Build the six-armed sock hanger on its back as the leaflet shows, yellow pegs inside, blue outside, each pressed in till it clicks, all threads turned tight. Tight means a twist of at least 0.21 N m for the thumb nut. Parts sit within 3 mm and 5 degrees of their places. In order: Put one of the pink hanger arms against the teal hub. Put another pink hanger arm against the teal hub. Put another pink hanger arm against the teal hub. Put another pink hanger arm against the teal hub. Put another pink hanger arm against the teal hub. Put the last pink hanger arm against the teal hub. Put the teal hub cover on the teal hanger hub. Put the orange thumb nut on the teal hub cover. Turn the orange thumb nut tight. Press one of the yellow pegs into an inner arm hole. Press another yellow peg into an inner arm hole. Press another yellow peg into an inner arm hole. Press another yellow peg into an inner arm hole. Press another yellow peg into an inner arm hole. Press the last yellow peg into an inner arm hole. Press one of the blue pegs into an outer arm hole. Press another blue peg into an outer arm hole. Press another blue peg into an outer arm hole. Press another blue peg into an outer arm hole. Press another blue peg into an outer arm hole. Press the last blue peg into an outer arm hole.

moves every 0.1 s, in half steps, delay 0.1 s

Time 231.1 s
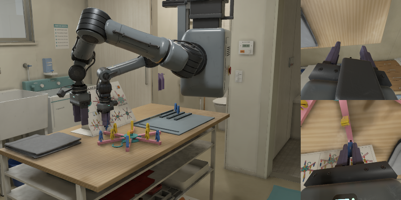C512 R435621675500600500448500415014e502526689 L425586565501600500562500422059e455488504

R501514498
R503514499
R503518499
R503520499
hold
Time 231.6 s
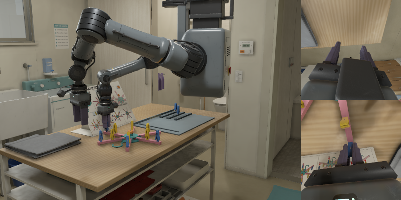C512 R436624675500600500448500415014e502527688 L425586565500600500562500422059e455488504

hold
hold
R500504500
R500500500498502499516
hold
R500500500500500500500
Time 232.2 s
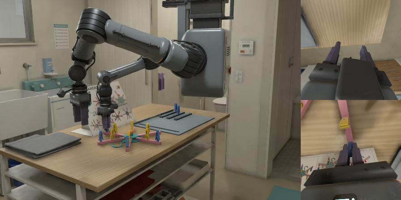C512 R436625675500600500447500415014e502528688 L425586565501600500562500422059e455488504

hold
hold
hold
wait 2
R500484500e501484503
R500464500
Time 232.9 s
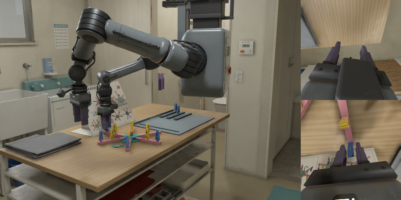C512 R436624675500600500447500415030e502528688 L425586565501600500562500422059e455488504

R501436506500498500500
R508416510500496500500e512442525
R516406523500492500500e523424534
R527408536500488500504e530422534
R540422552500484500500e542430542
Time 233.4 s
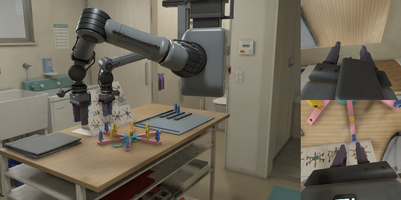C512 R439601680499600500452500412030e508510696 L425586565500600500562500422059e455487504

R551438564498478499500e553438547
R561460575499474497500e561454549
R564480582501472498500e565470550
R565496583500472500500
R565504583500472500500
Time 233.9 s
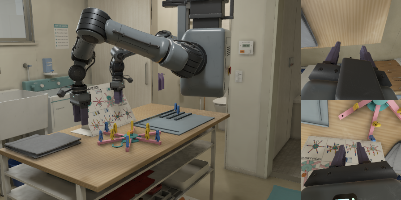C512 R456591700500600500475500403034e526499709 L425586565500600500562500422059e455488504

R565508583500470500500
R568510582501470498500
R571508582501472498500
R570508579500472500500
R574510577500472500500
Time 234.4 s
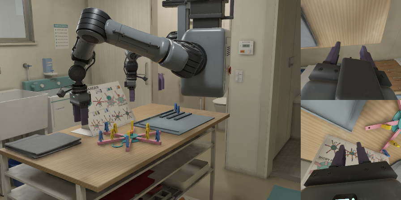C512 R474593721500600500501500400034e541500718 L425586565500600500562500422059e455488504

R575510575500470500500
R576510573500470500500
R580510571501470498500e567508515
R582510568501472498500
R581510567500472500500
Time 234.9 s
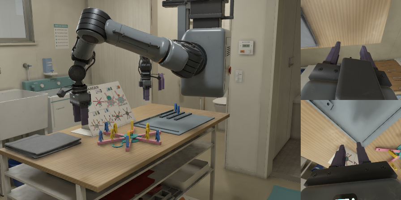C512 R498596743500600500531500405034e565504725 L425586565500600500562500422059e455488504

R583510566500470500500
R587510564501470498500e568538506
R587508561501472498500
R588510559500472500500
R588508559500470500500
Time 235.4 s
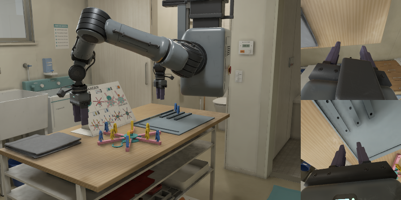C512 R522599760500600499556500417034e584513725 L425586565501600500562500422059e455487504

R591510559501470498500
R588510559500470500500
R584514557500472500500
R572536547503476499500
R555556536503482499500
